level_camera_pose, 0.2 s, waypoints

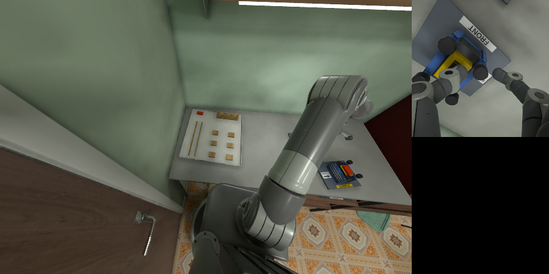R 660 725 429, 0 100 0, -79 0 -62, 38, tips 0 -32 176, 30 125 157, 0 29 178, -30 125 157. Base. Camera 834, 0 85 53, 100 0 0
R665681357500600500421500438038t500500500i500500500m500500500r500500500 B500500500

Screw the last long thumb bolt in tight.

R665681357499600500421499438033t500505500i500502499r500502499
